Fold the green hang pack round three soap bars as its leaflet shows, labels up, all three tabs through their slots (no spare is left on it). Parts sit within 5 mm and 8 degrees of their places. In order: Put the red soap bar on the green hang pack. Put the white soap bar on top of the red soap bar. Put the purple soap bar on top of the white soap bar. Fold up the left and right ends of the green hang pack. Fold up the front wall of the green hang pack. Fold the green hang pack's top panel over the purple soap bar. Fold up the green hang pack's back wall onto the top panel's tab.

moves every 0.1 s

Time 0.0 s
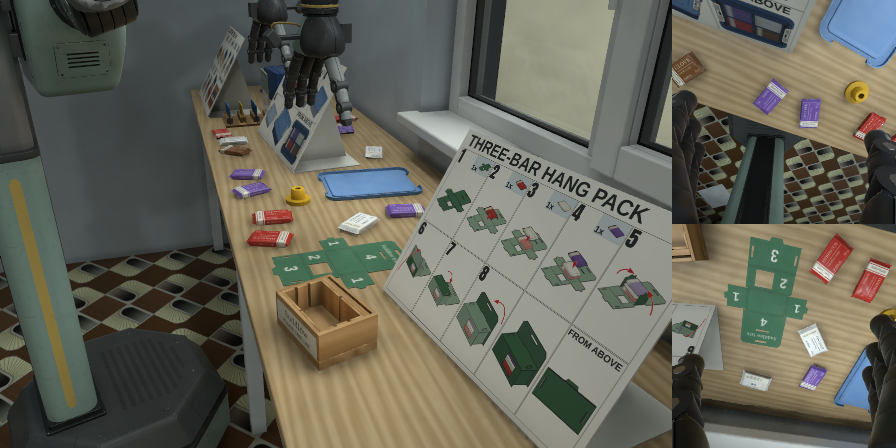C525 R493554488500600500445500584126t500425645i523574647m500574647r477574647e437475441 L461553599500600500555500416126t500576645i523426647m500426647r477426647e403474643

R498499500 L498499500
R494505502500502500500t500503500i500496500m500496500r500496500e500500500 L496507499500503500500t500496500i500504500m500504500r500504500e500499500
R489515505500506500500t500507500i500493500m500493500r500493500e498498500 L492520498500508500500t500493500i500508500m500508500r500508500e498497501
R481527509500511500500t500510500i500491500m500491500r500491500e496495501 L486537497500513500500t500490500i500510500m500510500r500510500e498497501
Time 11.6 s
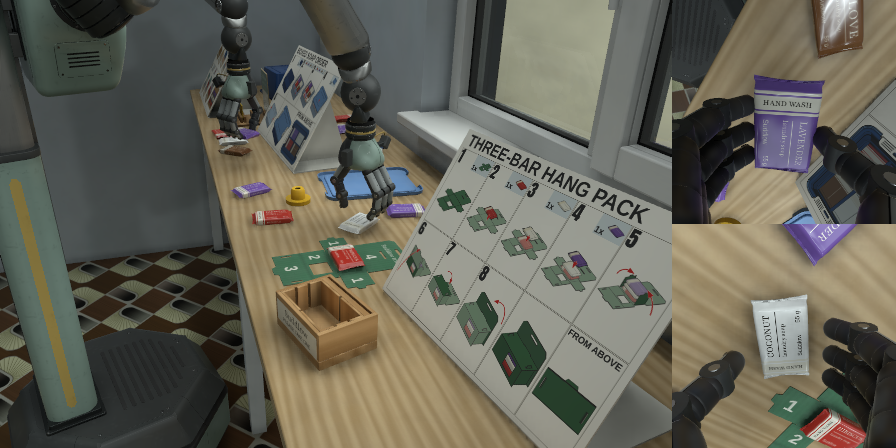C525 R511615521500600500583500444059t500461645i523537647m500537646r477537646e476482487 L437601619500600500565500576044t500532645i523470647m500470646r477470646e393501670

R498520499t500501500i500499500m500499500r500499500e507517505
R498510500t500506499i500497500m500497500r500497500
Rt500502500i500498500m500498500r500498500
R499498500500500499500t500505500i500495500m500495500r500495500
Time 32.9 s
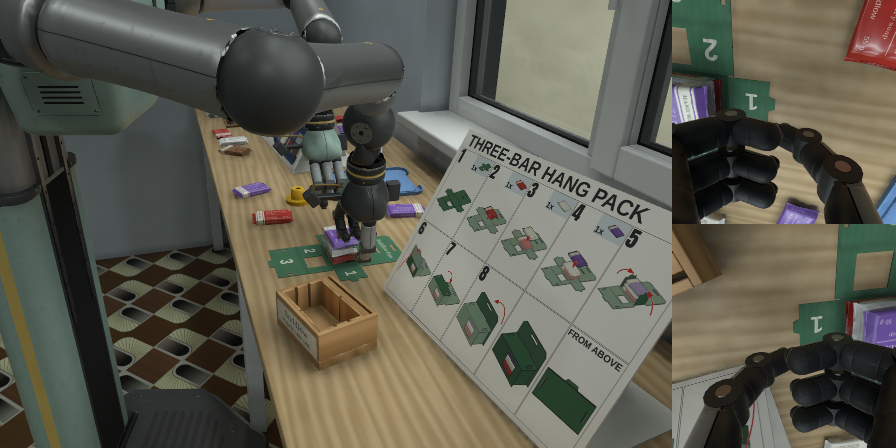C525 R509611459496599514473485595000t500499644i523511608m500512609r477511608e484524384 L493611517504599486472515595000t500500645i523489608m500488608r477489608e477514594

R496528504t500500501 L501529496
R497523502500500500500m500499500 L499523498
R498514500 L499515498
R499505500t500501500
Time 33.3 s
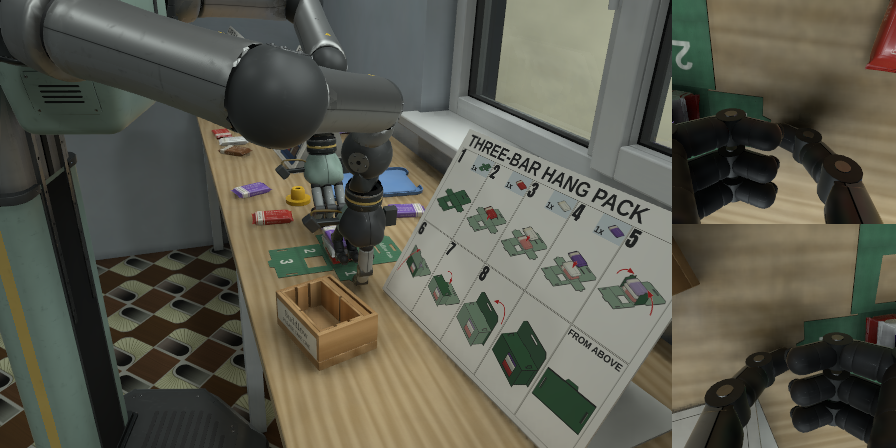C525 R508621460495599514473485595000t500499645i523511608m500511609r477511608e484528387 L494622516504599486473515595000t500499644i523489608m500488608r477489608e478520592

L499502500
hold
Lt500502502
R499500502 L499500498
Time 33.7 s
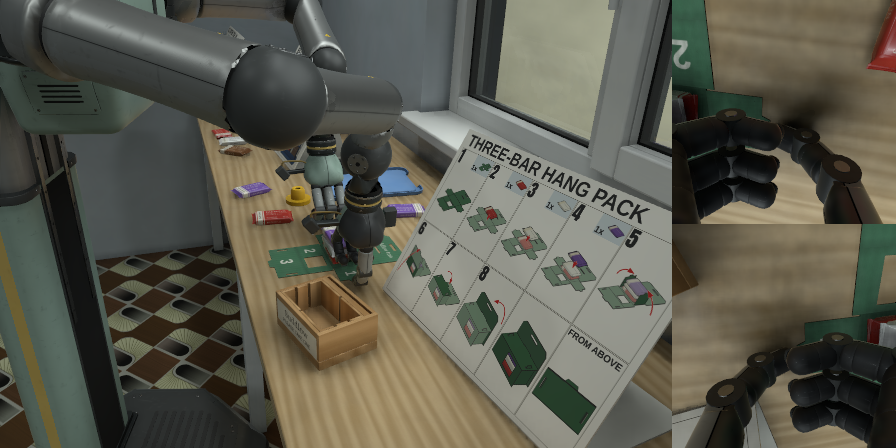C525 R508621460496599514473485595000t500500645i523511608m500511609r477511608e484528387 L494622516504599486473515595000t500498643i523489608m500488608r477489608e478520592

R498500505 L500499494t500503503
R498500507 L501499492
R498500507t500499501 L501500493t500503502
R498500505 L500500495t500503502
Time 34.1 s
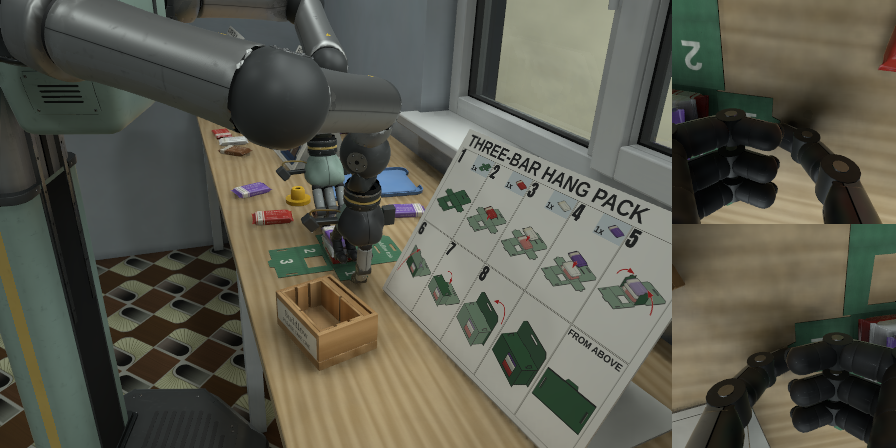C525 R508621463496599514473485595000t500500645i523511608m500511609r477511608e485528388 L494621514504599486473515595000t500500645i523489608m500488608r477489608e480520590

R498500504 L500501495
R498499503 L500500496
R498498503t500502499 L500498497
R498497502501501500500t500503499 L499498498t500499500
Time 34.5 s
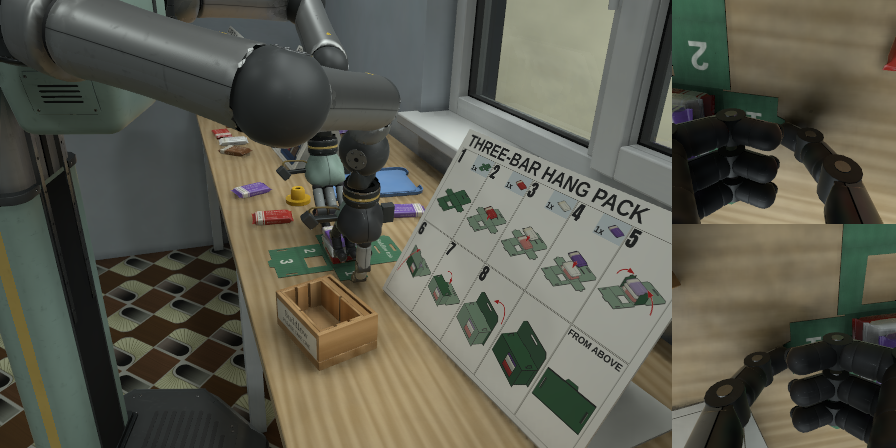C525 R508620463496599514473486595000t500497647i523511608m500511609r477511608e485528389 L495621513504599486473514595000t500503647i523489608m500488608r477489608e480520589

Rt500504498 Lt500498499
Rt500505498
R499499501t500506497 Lt500497498
Rt500507497 Lt500496498
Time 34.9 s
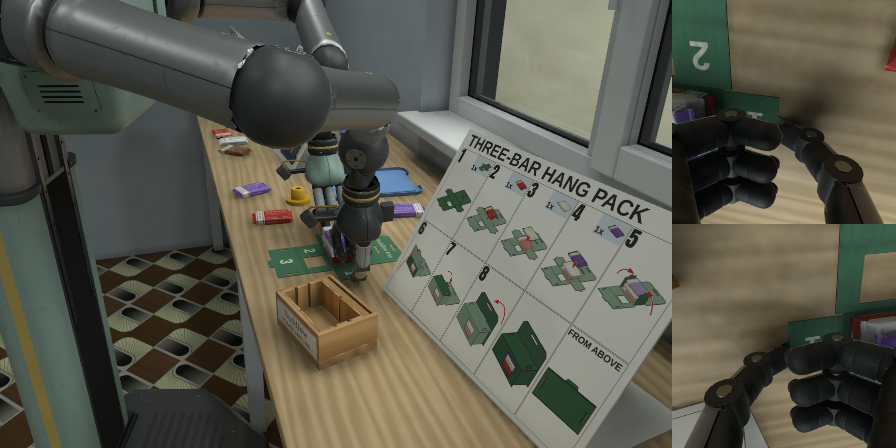C525 R508620463496599514474485595000t500497647i523511608m500511609r477511608e485528389 L494621513504599486473514595000t500503647i523489608m500488608r477489608e480520589

R499496502 L500496498
R498491503t500508496 L500491496t500495497
R498488505 L501487494t500494497
R497487507t500508496 L501486493t500492496
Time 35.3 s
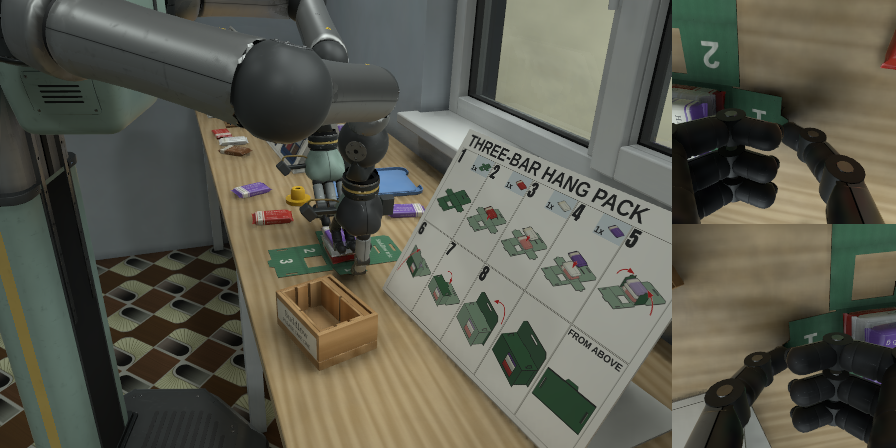C525 R508617464496599514474485595000t500497647i523511608m500511609r477511608e485527389 L495617513504599487473514595000t500505647i523489608m500488608r477489608e480518589

R497487508502499500500t500509495 L501486492498500499500t500491495
R497489509504499501500 L502487491495500499500t500490495
R496490511506500502500t500510494 L503488489493500498500t500489494
R496492512508500502500t500510495 L503490488492500497500
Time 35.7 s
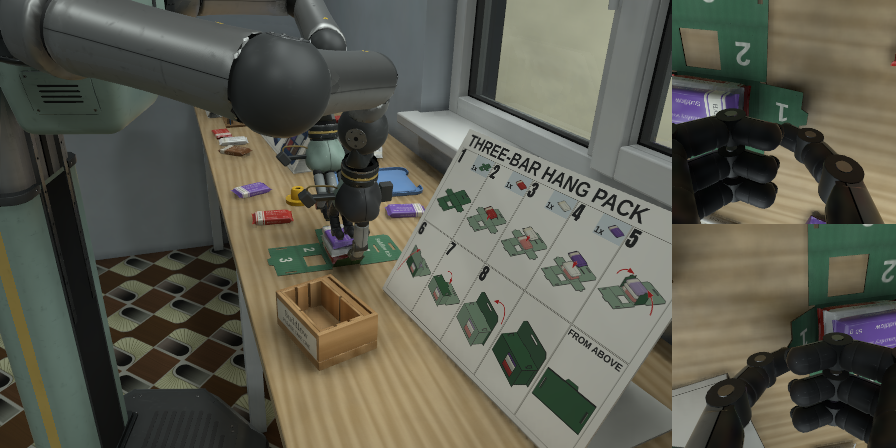C525 R506612468494598520473479594000t500503643i523511608m500511608r477511608e485525388 L496612509506598480473521594000t500499644i523489608m500488608r477489608e479517591

R497494510509500503500 L502493490491500497500t500493497
R497493509511500503500t500504498 L502493491489500497500t500501501
R496494509512500503500t500500501 L501494491488500497500t500504502
R496496509512500503500t500495503 L501496491489500497500t500504502e487507516
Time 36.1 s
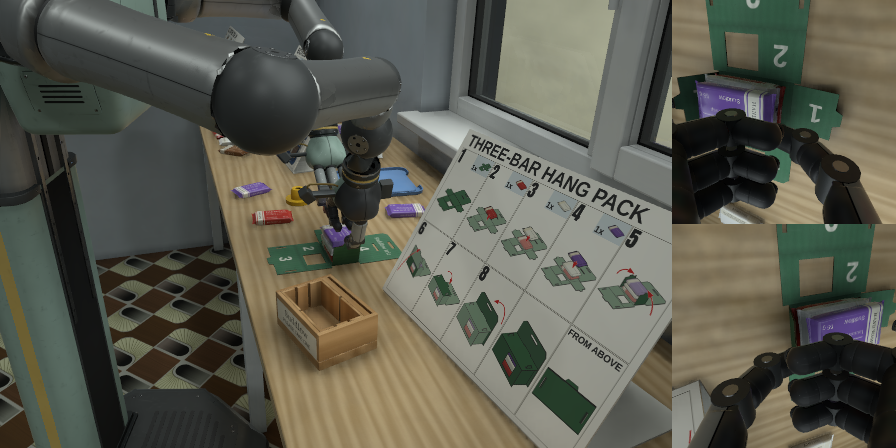C525 R505609472490593535475464590000t500506642i523511608m500511608r477511608e482528383 L497610505510593465474536590000t500498644i523489608m500488608r477489608e475519597

R498491503t500494503 L502495494492500497500e491501511
R500481493499501500500 L500492500498500499500e497496504
R489478491494507499500e501482496 L500490502501501503500
R467488498491519499500t500498501 L503493499500502508500
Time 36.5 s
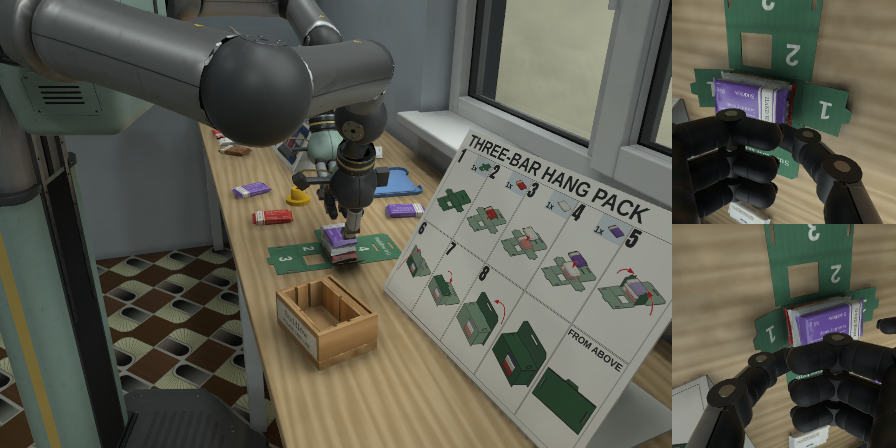C525 R502603470493594533482466592000t500501644i523511608m500511608r477511608e481525380 L498607504508592462475539589000t500500645i523489608m500488608r477489608e473518600

R452498506491528499500 L506496496499504511500
R447503511492531500500 L508498495499505514500
R447505512493531501500e517498530 L509499494499506515500
R448507512493531502500e524484544 L510499494499506515500
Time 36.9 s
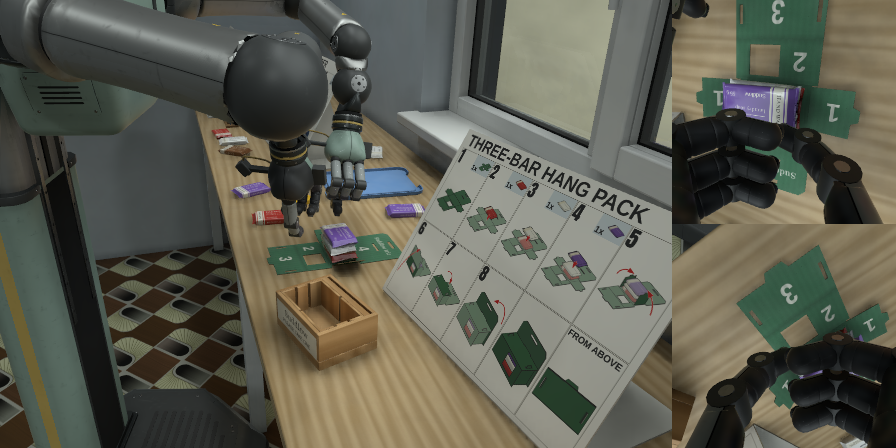C525 R480605475505597522525477594000t500500645i523511608m500511608r477511608e485525386 L501606502486591461474535590000t500500645i523489608m500488608r477489608e477517594

R450506511494529502500e525475556 L510499493499506515500
R459505509495523502500e520476554 L508499494499505514500
R472503505496517502500e512483542 L505499495499504511500
R485501502e505490522 L503499497499502506500
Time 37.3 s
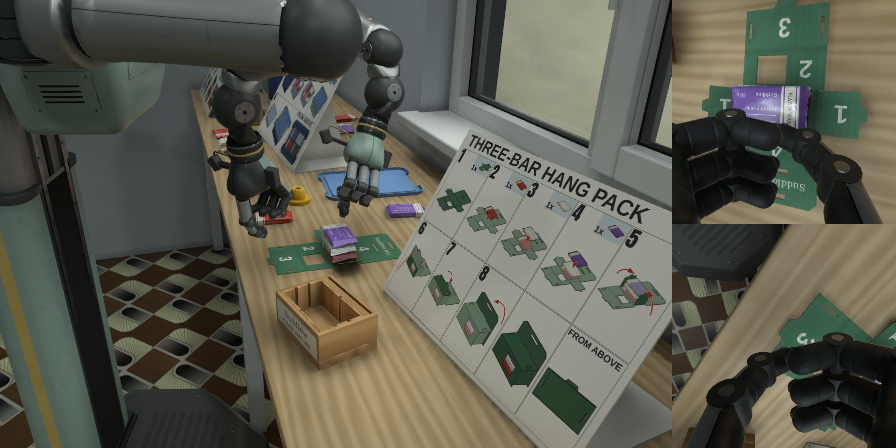C525 R465607478509599513553484583000t500500645i523511608m500511608r477511608e493516408 L504606500467586461474532591000t500500645i523489608m500488608r477489608e484517583

R494500500499503501500 L501499498
R499500499500501500500
hold
R499499500
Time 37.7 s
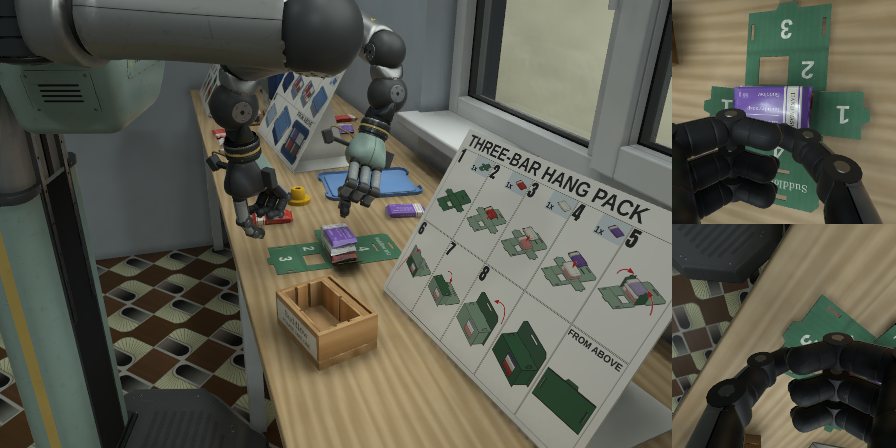C525 R465607478509599513554485583000t500500645i523511608m500511608r477511608e494515410 L504606499466585461474532591000t500500645i523489608m500488608r477489608e484517582

R500499500501499500500 L498500502501500499500
R510499501503493499500e497494483 L492504511505498494500
R521499502505485498500e494495469 L484509522510496487500
R533499503508477497500e487502453 L477513532514495481500
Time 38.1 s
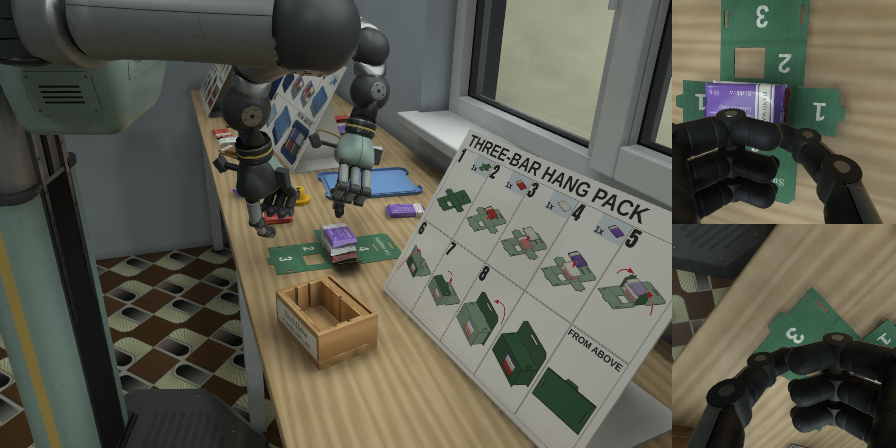C525 R471607479508598519540479589000t500500645i523511608m500511608r477511608e492514404 L500609506479593469474526593000t500500645i523489608m500488608r477489608e482516587

R541499503511472497500e482507447 L473516537517494478500
R547499503512470498500e489504468 L478516530514494482500e491498514
R549499503513469499500e483506465 L486515520509496488500e496500504
R547498504514470499500 L495514509505498493500
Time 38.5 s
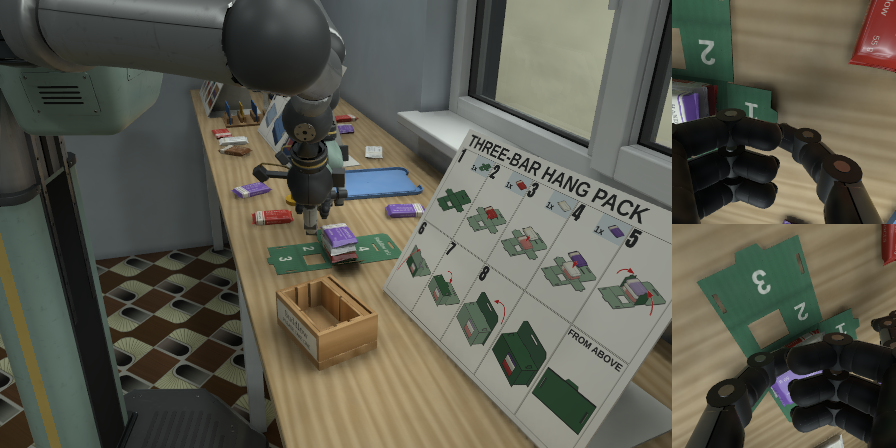C525 R491607481497593538499462593000t500500645i523511608m500511608r477511608e485515386 L493616518504599485472516595000t500500645i523489608m500488608r477489608e477515595

R538502502512472500500 L497519503
R525500502509480500500 L499513500
R514501502505489500500
R506503501
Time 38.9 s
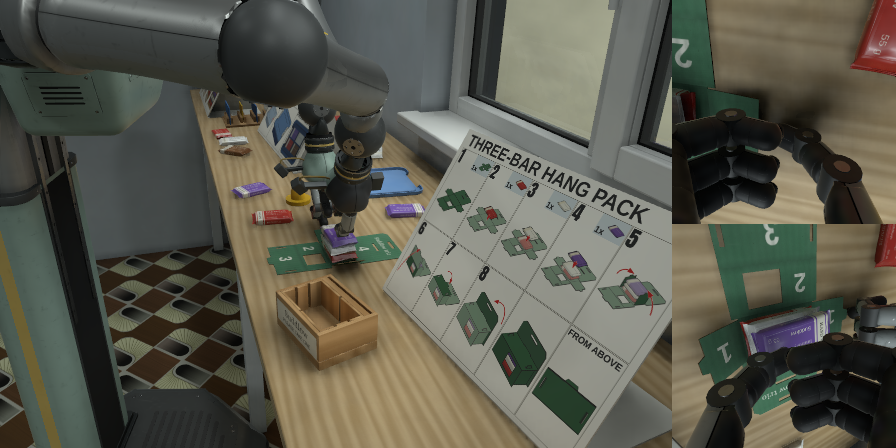C525 R501607482486588546476452585000t500500645i523511608m500511608r477511608e484517384 L493621519505599486472515595000t500500645i523489608m500488608r477489608e477519594

R504504501
R503506500500500500500 L499499500
R501508500
R500506500
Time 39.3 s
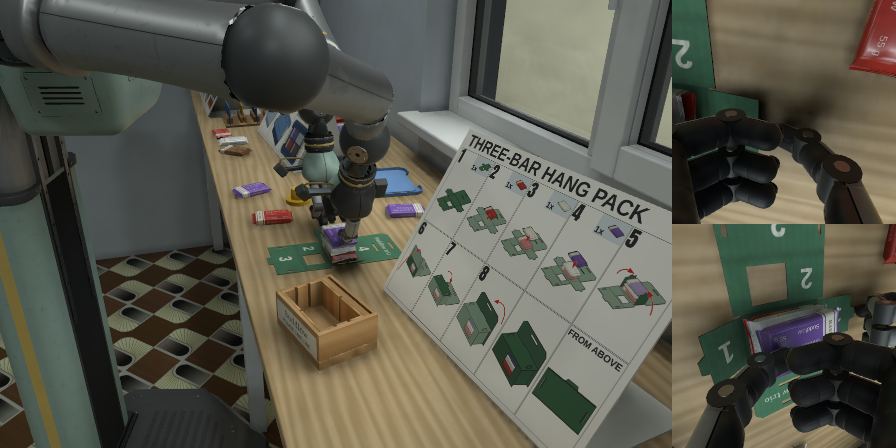C525 R502610482486588546476452584000t500501644i523511608m500511608r477511608e485519385 L493621519505599486472515595000t500500645i523489608m500488608r477489608e477519594

hold
hold
Rt500498501 L500499497500501500500
L501498493
Rt500497501 L501493493
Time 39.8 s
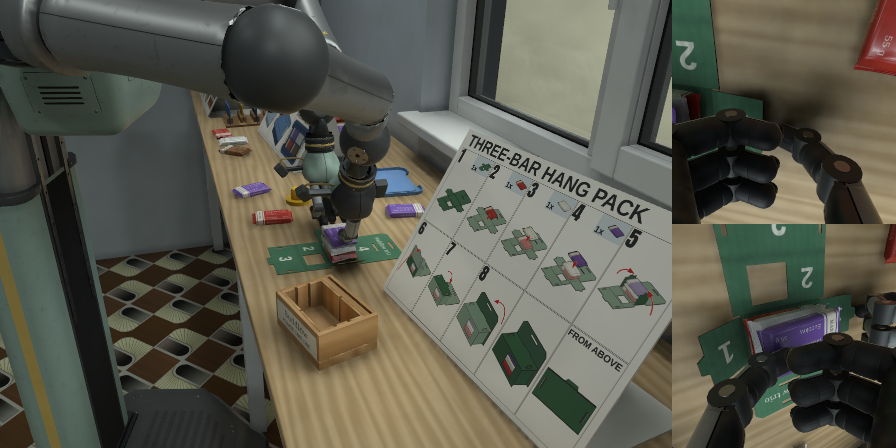C525 R502610482486588546476452584000t500502644i523511608m500511608r477511608e485519385 L493621517504599486472515595000t500500645i523489608m500488608r477489608e478519593

L500488494499500500500
Rt500497502 L501487494497500499500
Rt500496502 L502488494495500499500t500499500
L502489492493500498500
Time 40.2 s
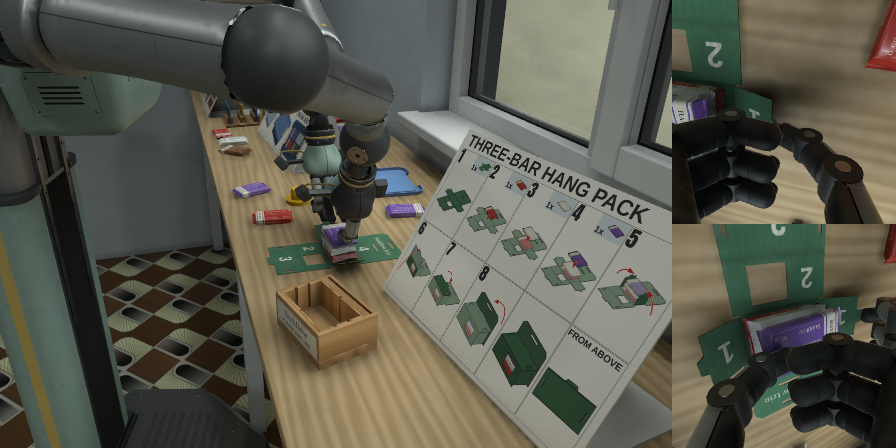C525 R502610482486588546476452584000t500501644i523511608m500511608r477511608e485519385 L494616515505598482473519594000t500501645i523489608m500488608r477489608e477517594

Rt500496502 L502491490491500497500
L502495488491500497500t500498499
L503497488491500498500t500498499
L503498488491500498500t500498499
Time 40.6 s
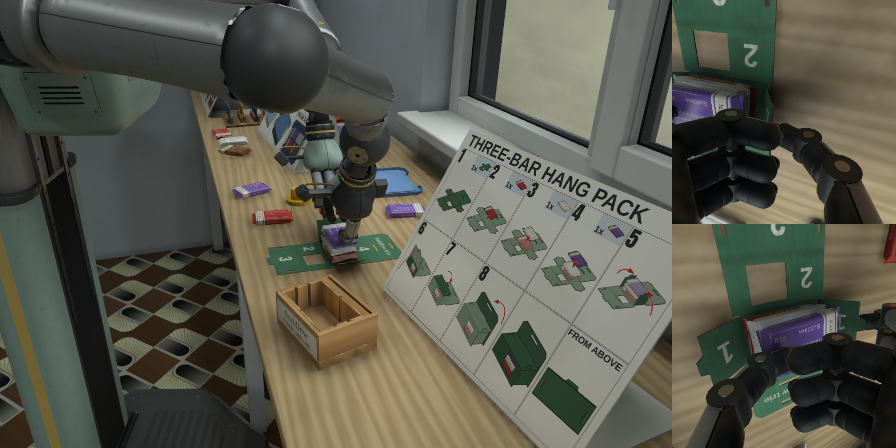C525 R502610482486588546476452584000t500501644i523511608m500511608r477511608e485519385 L495613510509595470474532591000t500500645i523489608m500488608r477489608e473519599

L502499489492500497500t500499500
Rt500496503 L501500493
hold
Rt500495503
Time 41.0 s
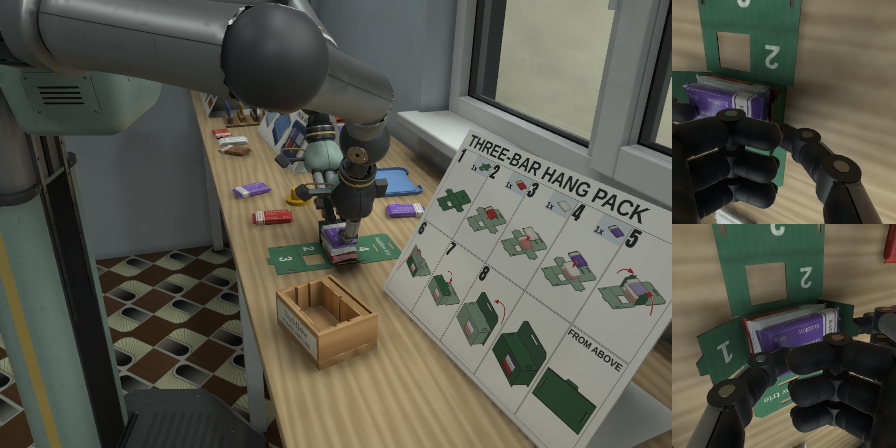C525 R502610482486588546476452584000t500501645i523511608m500511608r477511608e485519385 L496613507511592463474539589000t500500645i523489608m500488608r477489608e471521601

Rt500495502
hold
hold
R498499499499500499500 L499498500
R498488497493500498500 L499495500
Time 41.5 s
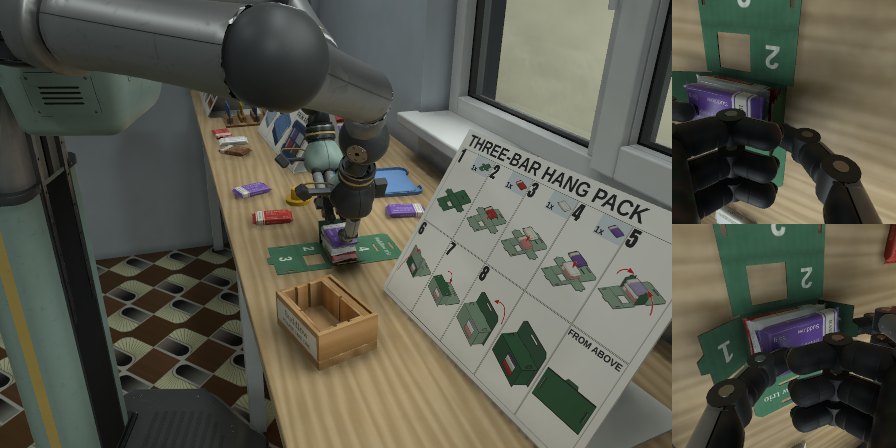C525 R502609482487589544476454585000t500499645i523511608m500511608r477511608e485519385 L496613507511592463474539589000t500500645i523489608m500488608r477489608e471521601

R495477495488502496500t500495502e508474513 L500492500
R478479496487513497500t500499500e506477509 L499490500
R459491497488525498500t500503499e504491509 L499490500e501496498
R448501498490532499500e507501515 L499490500e500494502
